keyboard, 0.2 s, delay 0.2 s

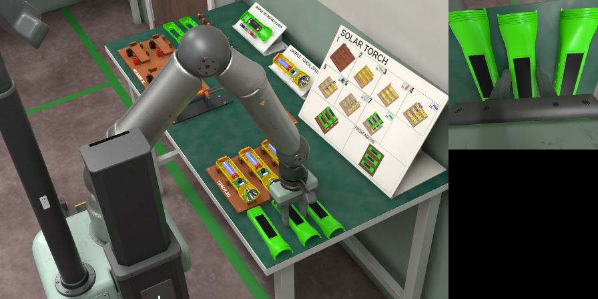R 74 1187 1079, 0 100 0, -89 0 -45, 40. Camera 1206, -6 66 75, 100 9 0

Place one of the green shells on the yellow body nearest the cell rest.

> a2 r27 w23 x8
